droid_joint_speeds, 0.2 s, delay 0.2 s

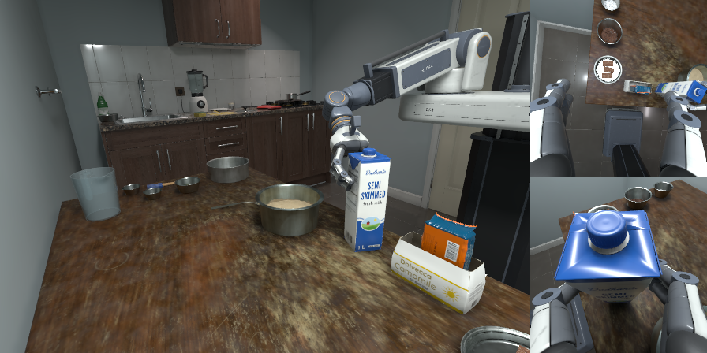R joints 9 72 53 55 -67 -5, 577 -66 165, 33 71 -62, 91 -42 0, 61, tips 0 -45 145, 12 33 146, -12 33 146. L joints 19 110 28 14 -88 78, 553 277 391, 42 -12 -90, 4 -99 15, 126, tips 0 75 145, 12 -74 147, -12 -74 147. Torso joints 701. Camera 1067 316 380, -49 -81 -32, -85 53 -4

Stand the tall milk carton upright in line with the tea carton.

[0.00, 0.00, 0.000, 0.00, 0.00, 0.00, 0.63, 0.000, 0.000, 0.000, 0.000, 0.000, 0.000, 0.000, 0.000, 0.000, 0.00, 0.00, 0.000, 0.00, 0.00, 0.00, 0.00, 0.000, 0.000, 0.000, 0.000, 0.000, 0.000, 0.000, 0.000, 0.000, 0.000]
